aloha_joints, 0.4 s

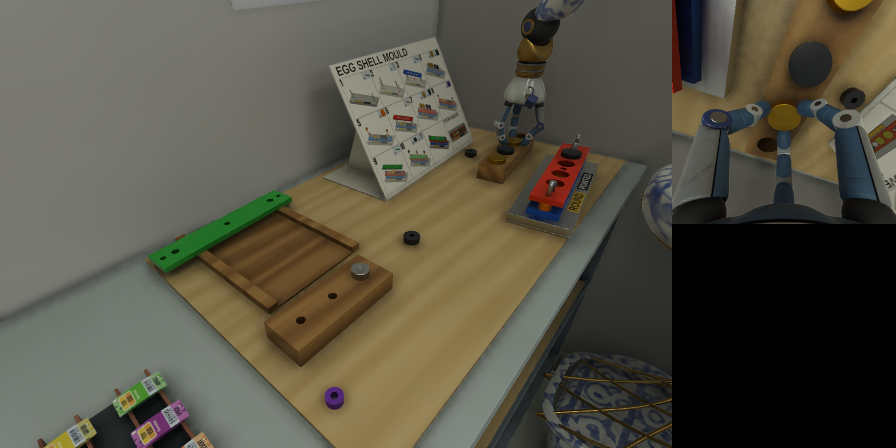R joints -2 38 -17 102 16 41 -23, 523 -90 63, 1 0 -100, 100 -2 1, 36, tips 0 -26 147, 23 13 147, -23 13 147. Torso joints 549. Base. Camera 204 861 425, 60 -58 -55, -72 -69 -5
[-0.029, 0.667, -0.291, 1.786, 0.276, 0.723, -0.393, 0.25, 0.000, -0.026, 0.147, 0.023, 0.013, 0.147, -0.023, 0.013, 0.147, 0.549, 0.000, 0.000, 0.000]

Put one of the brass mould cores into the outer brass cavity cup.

[-0.032, 0.656, -0.294, 1.788, 0.271, 0.732, -0.390, 0.13, 0.000, -0.014, 0.142, 0.008, 0.005, 0.141, -0.009, 0.005, 0.140, 0.549, 0.000, 0.000, 0.000]
